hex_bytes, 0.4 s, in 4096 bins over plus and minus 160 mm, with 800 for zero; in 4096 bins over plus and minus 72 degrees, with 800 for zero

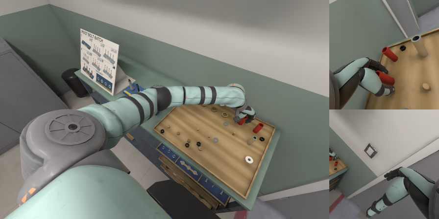R 505 75 -25, 0 100 0, 64 0 76, 81, tips 13 -10 103, 18 89 104, 3 90 105. L 337 553 362, 0 100 0, -99 0 -10, 34, tips 13 -16 104, 20 -62 105, 6 -63 105. Base. Head 40 47. Camera 582, -5 77 63, 100 6 0

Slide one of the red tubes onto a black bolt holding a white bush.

8008008008008008000008008008008008008008008008008037FD80D800800800B6D7FE7B4800800841800800841801800800800800800
